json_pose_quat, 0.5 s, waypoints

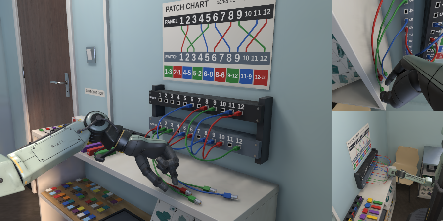R 360 424 45, 69 -18 -70, 36 92 12, 9, tips 20 36 149, 21 75 150, 8 53 90, -13 49 79. Base. Camera 698 -254 411, -45 87 -20, 89 45 0
{"arm": {"position": [0.360, 0.424, 0.045], "rotation": [0.390, 0.194, 0.900, -0.018], "gripper": 0.009, "thumb": [0.020, 0.036, 0.149], "index": [0.021, 0.075, 0.150], "middle": [0.008, 0.053, 0.090], "ring": [-0.013, 0.049, 0.079]}, "base": [0.000, 0.000, 0.000]}

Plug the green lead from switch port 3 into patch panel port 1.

{"arm": {"position": [0.406, 0.437, 0.043], "rotation": [0.413, 0.156, 0.896, -0.033]}}
